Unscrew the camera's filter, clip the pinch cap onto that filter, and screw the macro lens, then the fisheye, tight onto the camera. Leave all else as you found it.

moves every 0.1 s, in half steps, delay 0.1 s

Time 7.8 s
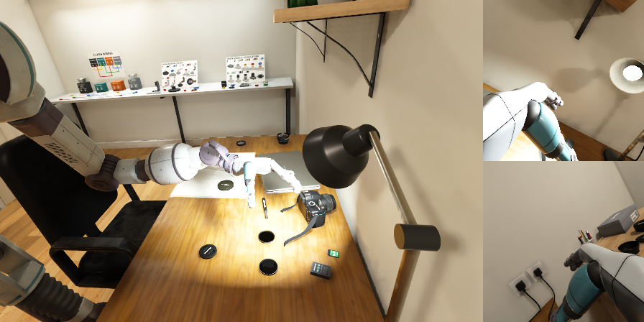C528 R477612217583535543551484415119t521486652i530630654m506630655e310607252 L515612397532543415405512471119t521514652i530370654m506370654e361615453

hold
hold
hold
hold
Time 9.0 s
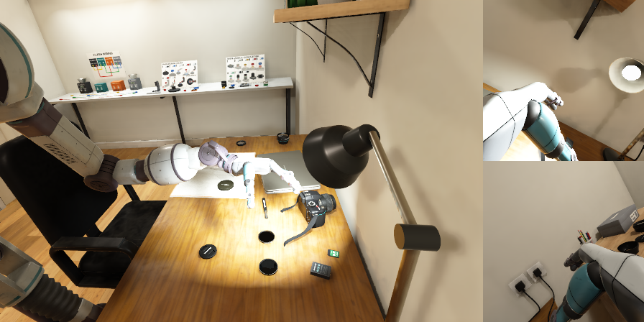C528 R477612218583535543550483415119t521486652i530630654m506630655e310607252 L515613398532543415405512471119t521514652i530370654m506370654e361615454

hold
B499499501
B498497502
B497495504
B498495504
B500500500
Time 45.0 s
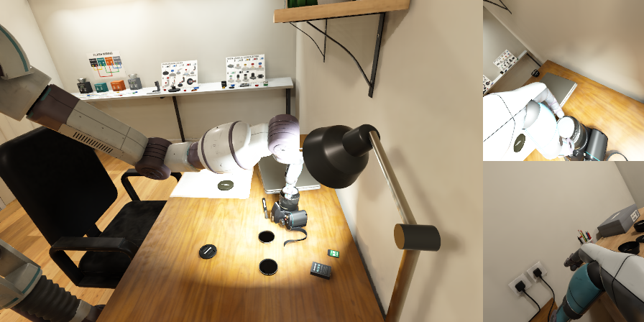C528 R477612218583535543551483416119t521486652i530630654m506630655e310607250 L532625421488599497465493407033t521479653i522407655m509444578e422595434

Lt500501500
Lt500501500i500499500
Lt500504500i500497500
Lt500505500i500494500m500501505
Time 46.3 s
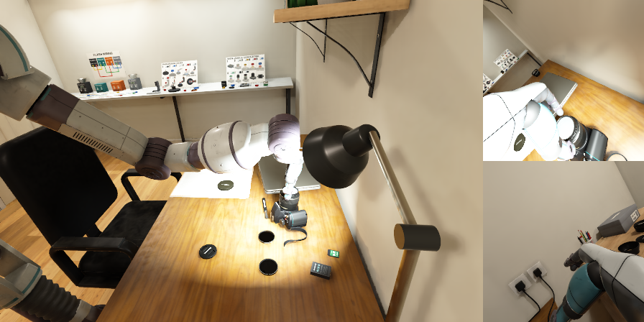C528 R477612218583535543551483416119t521486652i530630654m506630655e310607250 L532625421488599497465493407042t521485653i521400655m509445592e422595434

L500500500497528499500e484500533
L500500500493552499500
L501500502490580498500
L501500502485602496500
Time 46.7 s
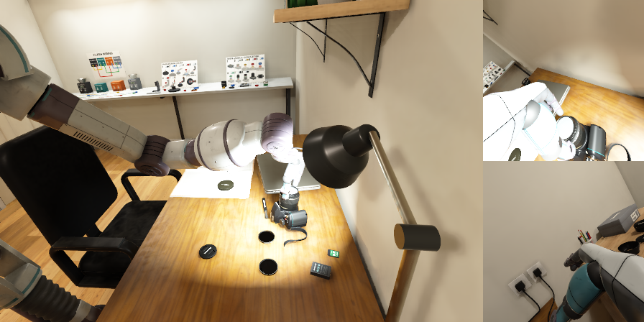C528 R477612218583535543551484416119t521486652i530630654m506630655e310607250 L532625421488599498436490424042t521485653i521399655m509445592e417595444

L499500503485612496500e441484602
L498500501482612495500
L500500500482608495500
L500500500482604495500
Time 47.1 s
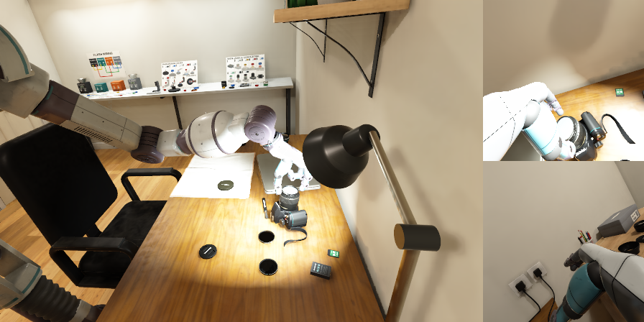C528 R477612218583535543551483416119t521486652i530630654m506630655e310607250 L532625421488599499401488492042t521485653i521399655m509445592e408590462

L502498499483600497500
L500498500483596497500
L500500500485594496500e532456518
L500500500486592498500e546446514
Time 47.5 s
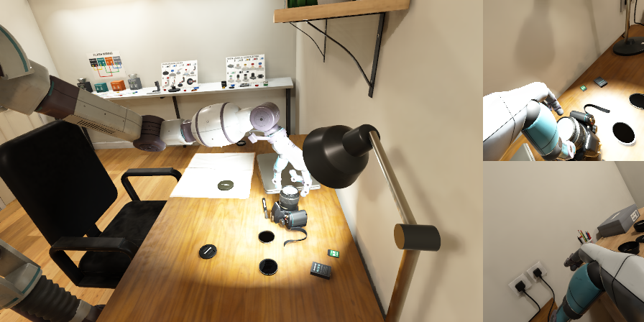C528 R477612218583535543551483416119t521486652i530630654m506630655e310607250 L532625421489599498419492558042t521485653i521399655m509445592e411582469

L503498501486592498500e563434509
L501500502487594500500
L501498502487596500500
L502496499487600500500
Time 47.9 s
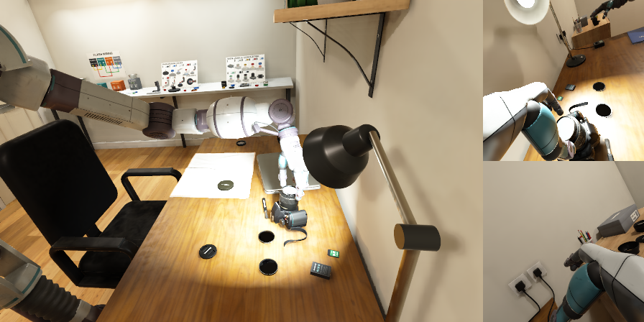C528 R477612218583535543551483415119t521486652i530630654m506630655e310607251 L532625421490599497472500596042t521485653i521399655m509445592e425572466

L502498499487604500500
L501498497488598499500
L501496497491582500500
L500496500496552502500
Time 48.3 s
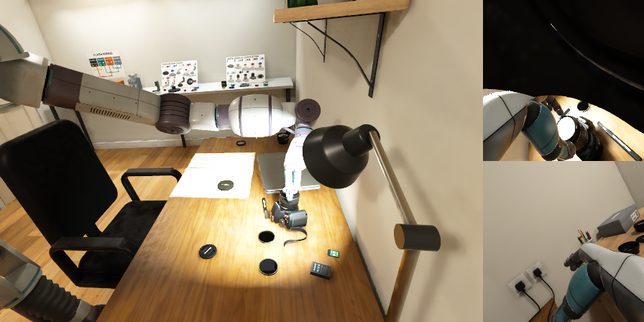C528 R478612218583535543551484415119t521486652i530630654m506630655e310607251 L532625421490599495537508593042t521485653i521399655m509445592e443561449

L500496500499524503500
hold
hold
L500500500i500501500
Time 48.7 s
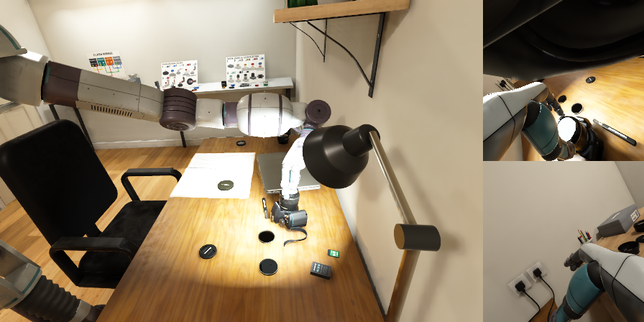C528 R477612218583535543551483415119t521486652i530630654m506630655e310607250 L532625421489599495546509588042t521485653i521399655m509445592e446558445

L498500501500496500500t501496500i500504500
Lt501495500i500505500
L498502501500496500500t500495500i500505500
L500500500500496500500t500496500i500505500
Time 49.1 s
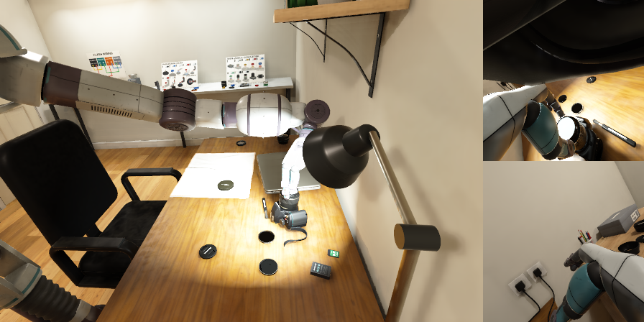C528 R477612218583535543551483416119t521486652i530630654m506630655e310607250 L532625421489599495544509589036t521481653i521404655m509445592e445559446

Lt500501500i500505500
L500500500500496500500t500498500i500502500
L499502498501494502500t501494499i501504499m500501497
L500502500503478501500t501489499i501508499m500501496e481508526
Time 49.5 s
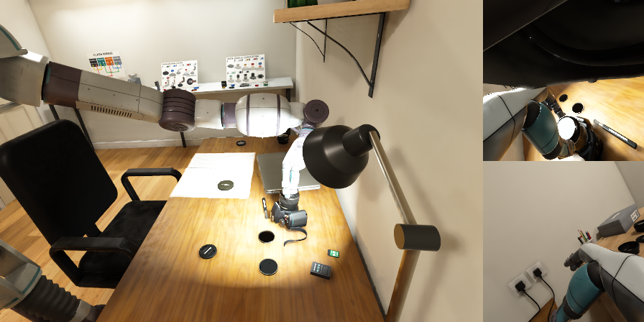C528 R477612218583535543551483416119t521486652i530630654m506630655e310607250 L531625421488599495541509591033t521480653i522408654m509445592e445560447

L502502499505458502500m500500496
L499502503508432503500t501488499i501510499m500500496
L498504501510414502500m500500496
L498502501510402502500m500500496
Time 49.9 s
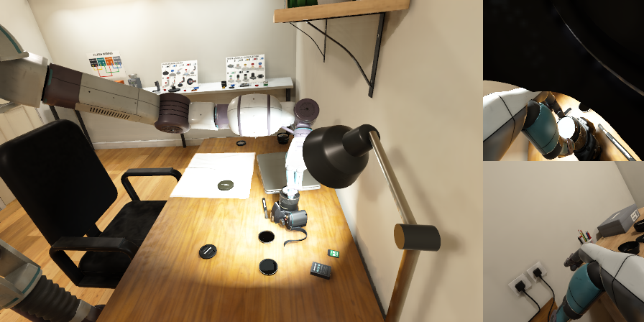C528 R477612218583535543551484416119t521486652i530630654m506630655e310607250 L532625421488599497500503600031t521479653i522409654m509446586e434567459

L500502500509400500500m500500496
L500502500509402500500
L499502498509404500500m500500496e417558529
L499502498509406500500e427570503
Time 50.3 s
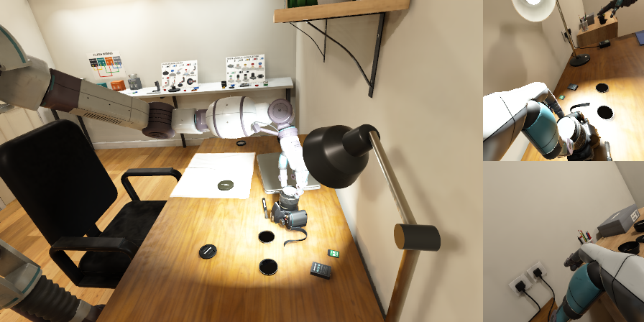C528 R477612218583535543551483416119t521486652i530630654m506630655e310607250 L532625421488599496443496582031t520479653i522409655m509446582e420573469

L498502501512408501500
L499502503512408501500t503488498m500498498
L500500500512410501500e474534486
L500502500512408501500
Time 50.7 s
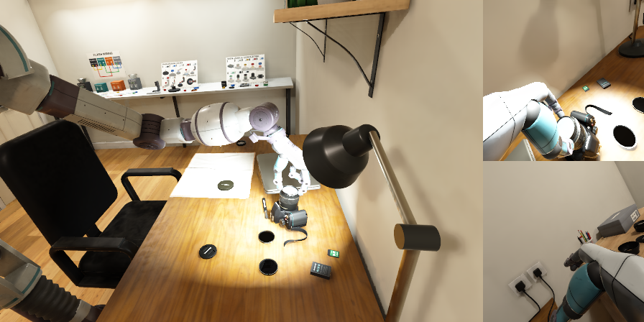C528 R477612218583535543551483416119t521486652i530630654m506630655e310607250 L532625421488599495403489523032t520479653i522409655m509444578e408585469

L499502498514404502500
L500500500515402504500
L499500498515400504500
L500500500515400504500
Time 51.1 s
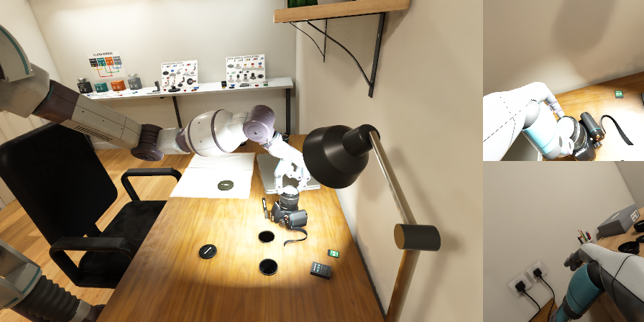C528 R477612218583535543551483415119t521486652i530630654m506630655e310607250 L532625422489599494411487457032t520478653i522409655m509444578e410592457

L499498498516400506500e556510411
L502498499516408506500
L502498499513424505500
L499498498511448504500
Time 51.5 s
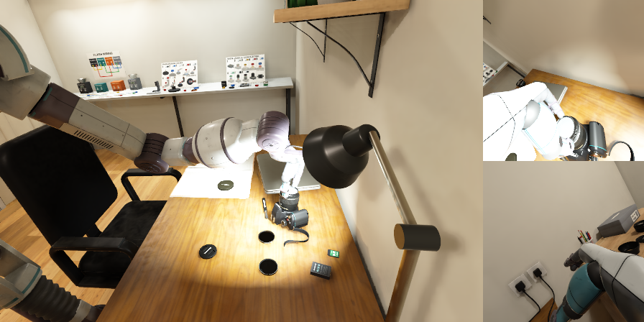C528 R477612218583535543551484415119t521486652i530630654m506630655e310607251 L532625422489599495454490412032t521478653i522409655m509444578e420594441

L499496498506474504500
hold
L500498500
hold
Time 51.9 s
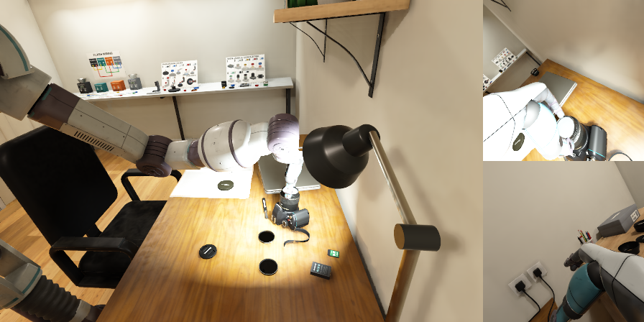C528 R477612218583535543551483415119t521486652i530630654m506630655e310607250 L532625421489599496465492407032t521478653i522408655m509444578e422594437

L500498500
hold
L500496500
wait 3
L500494500
L500492500
L501490502
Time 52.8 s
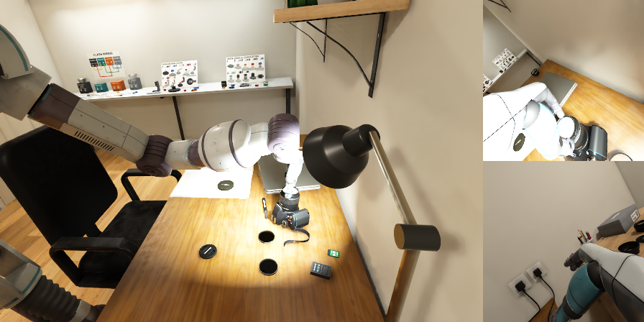C528 R477612218583535543551483416119t521486652i530630654m506630655e310607250 L532625421488599496465492407032t522478653i522408655m509444578e423594437

L501490502
L500494500t501490499i501512498
L497502499t500495500i501503500m500501501
L500500500t499499501i500502500
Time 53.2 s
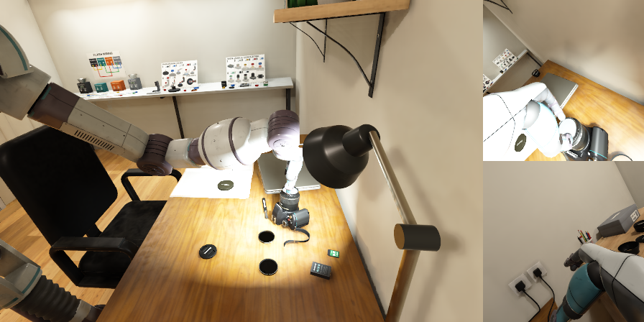C528 R477612218583535543551483416119t521486652i530630654m506630655e310607250 L532623422488599496465492407018t523468652i523416654m509444578e423593437

Lt499501501i500501500m500501502
hold
Lm500500502
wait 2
Lm500500501
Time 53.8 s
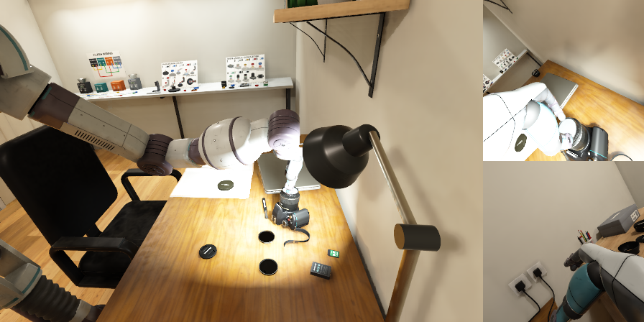C528 R477612218583535543551483416119t521486652i530630654m506630655e310607250 L532623422488599496465492407017t522468653i523416654m509445582e423593437

L499502498t500503500i500499500m500500502
Lt499508501i499492501m500501506
Lt499514501i499486501m500501509
Lt500514500i499486500m500500509
Lt500510500i499491500
Lt500504500
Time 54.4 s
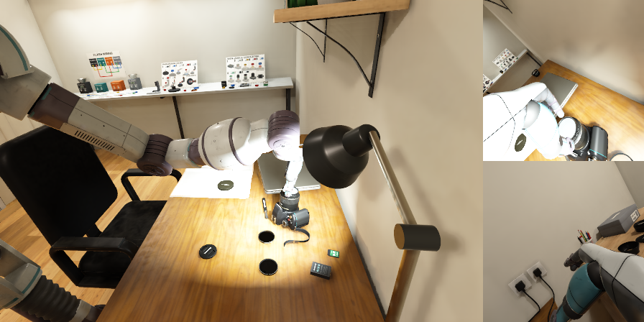C528 R477612218583535543551483416119t521486652i530630654m506630655e310607250 L532623422488599496465492407038t522482653i522402655m509446592e423593437

Li500499500
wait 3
L500502500
hold
L497506499497514499500
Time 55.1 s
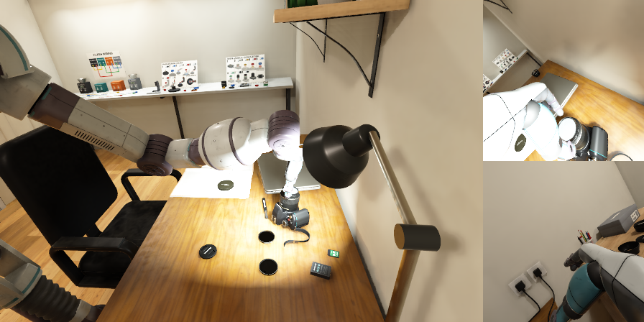C528 R477612218583535543551483416119t521486652i530630654m506630655e310607250 L532623422488599496465492407042t521485653i521400655m509445593e423593437

L497512497495534498500
L496514500492562497500
L498506501489588496500
L499502503487604495500e441488597
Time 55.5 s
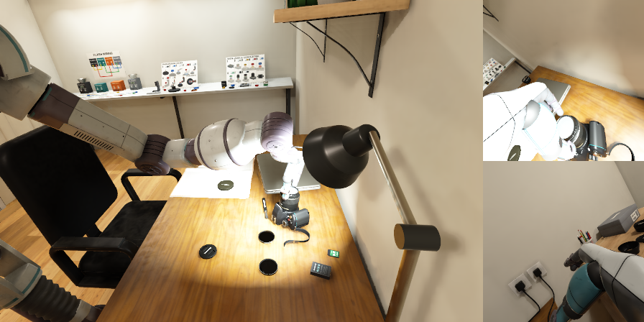C528 R477612217583535543551484416119t521486652i530630654m506630655e310607250 L532625421488599496438489422042t521485653i521400655m509445593e415594447

L500500500485610496500
L500500500484610494500
L500500500484606494500
L501500502484602494500
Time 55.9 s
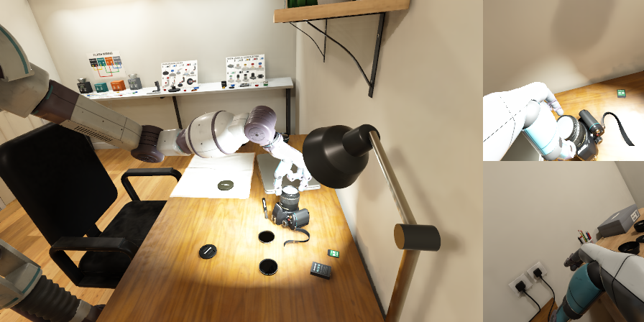C528 R477612218583535543551483416119t521486652i530630654m506630655e310607250 L532625421488599498402488488042t521485653i521400655m509445593e407589464

L501498502483596497500
L501500502483592497500
L502498499485592496500e535458515
L500500500486592498500
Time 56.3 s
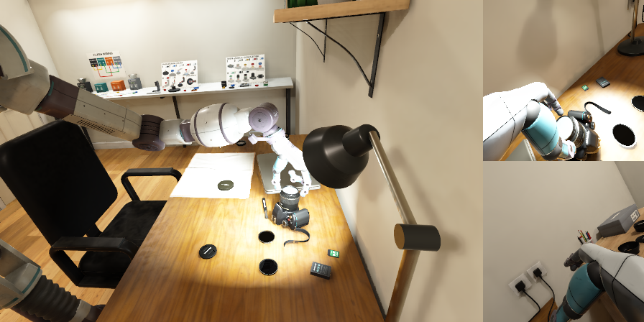C528 R477612218583535543551483416119t521486652i530630654m506630655e310607250 L531625421488599497412491546042t521485653i521400655m509445593e409583469

L501496502488584497500
L500498500488574499500
L500500500491550500500
L502498499
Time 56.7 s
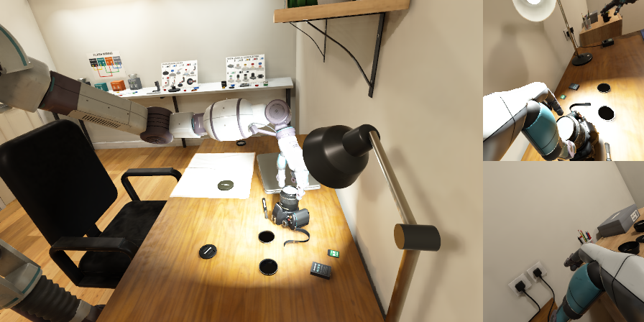C528 R477612218583535543551483415119t521486652i530630654m506630655e310607251 L531625421489599496457499590042t521485653i521400655m509445593e421576465

hold
hold
hold
hold
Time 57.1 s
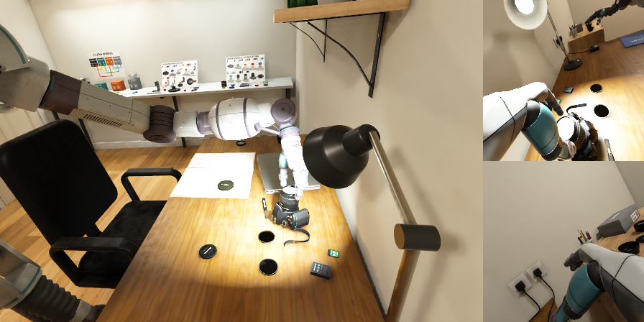C528 R477612218583535543551483415119t521486652i530630654m506630655e310607250 L532625421489599495461500592042t521485653i521400655m509445593e422575465

hold
L500504500
hold
hold
hold
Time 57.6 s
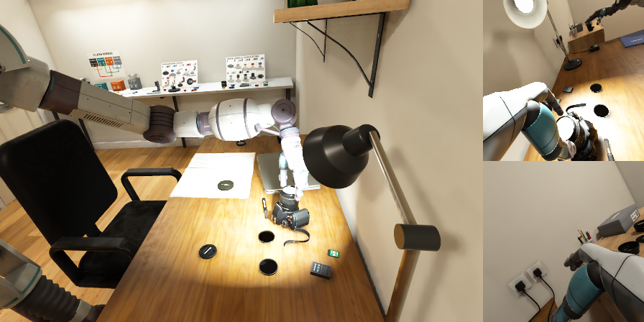C528 R477612218583535543551483416119t521486652i530630654m506630655e310607250 L532625421489599495461500592042t521485653i521400655m509445593e422576465

Lt500497500i500502500
L500500500499498498500t500495500i500505500
L500500500499496498500t500495500i500505500
L500500500500496500500t500496500i500505500
Lt500501500i500505500
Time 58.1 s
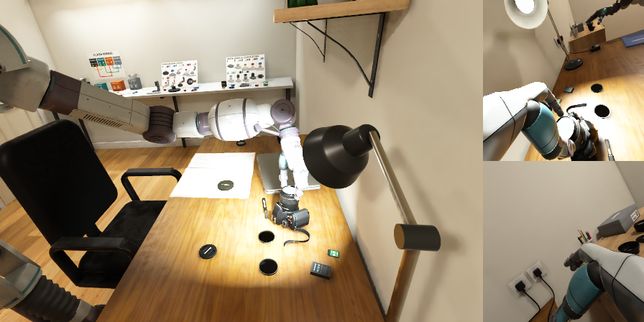C528 R477612218583535543551483416119t521486652i530630654m506630655e310607250 L532625421489599495460500591035t521481654i521405655m509445593e421576465

L502500499500496500500t500498500i500502500m500500499
Lt501494499i501504499m500500497
L500500500502494499500t501489499i501508499m500501496
L500500500503480501500m500500496
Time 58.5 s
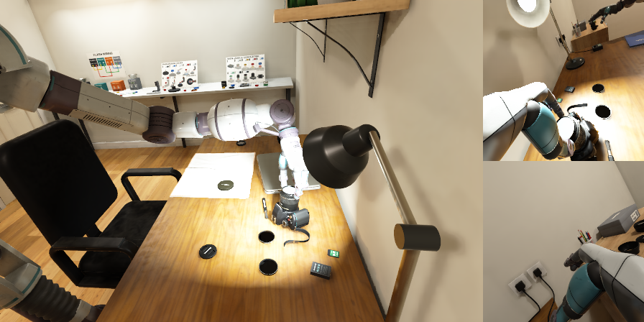C528 R477612218583535543551483416119t521486652i530630654m506630655e310607250 L532625421489599495458500591034t521481653i522408654m509445592e420576465

L500502500505460502500t501488499i501510499m500500496
L498504501508438503500m500500496
L498502501508422503500m500500496
L500502500510414502500m500500496
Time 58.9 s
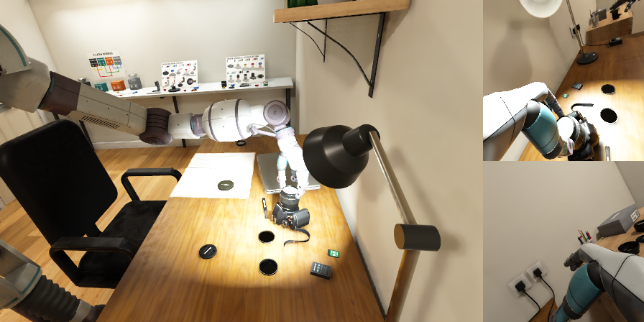C528 R477612218583535543551483416119t521486652i530630654m506630655e310607250 L532625421488599496431495572031t520479653i522409655m509446586e412580470

L501502502510412502500m500500496
L501502502510410502500
L501504502512408501500m500499497
L501502502512408503500
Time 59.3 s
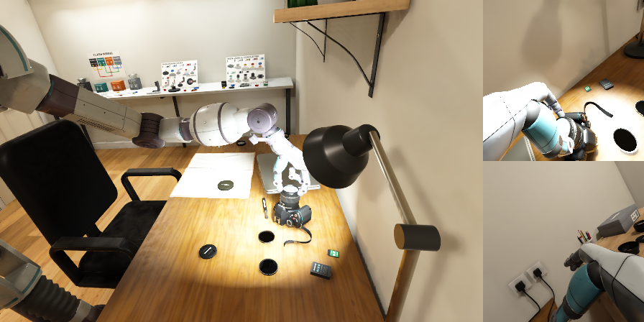C528 R477612218583535543551483416119t521486652i530630654m506630655e310607250 L532625421488599494404490526029t521477653i522410654m509445581e407583470

L498502501512408503500m500499498
L499502503513406505500t500497499i500505499
L498502501513406505500i500504500m500500501e540522429
L497500499514408507500t499501500i500502500m500501503
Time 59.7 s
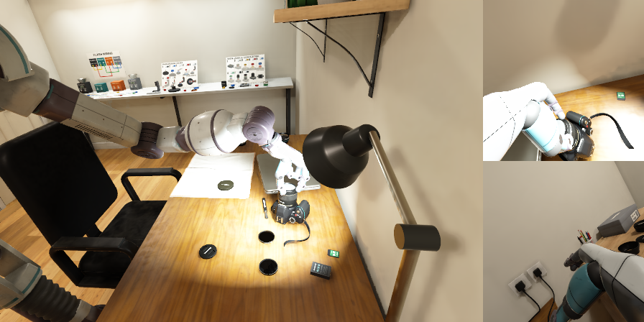C528 R477612218583535543551483415119t521486652i530630654m506630655e310607251 L532626421490599493412488454021t522470652i522413654m509444579e411591457

L497500499514408507500t499505501i499495501m499501514
L497502499514418507500i499494501
L497502499509448505500i499495500
L497500499506480504500
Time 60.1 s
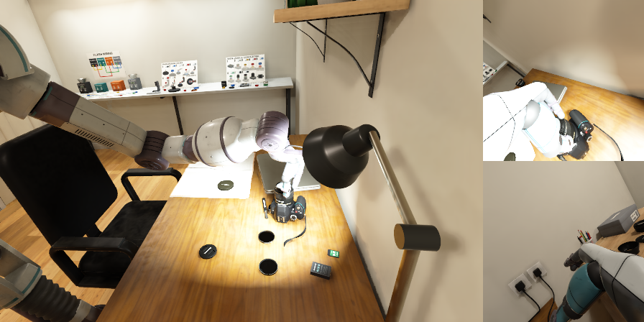C528 R477612218583535543551484415119t521486652i530630654m506630655e310607251 L532626421490599494454490412028t521474653i522406655m508446592e420593443

hold
L498500501i500503500
hold
Li500503500
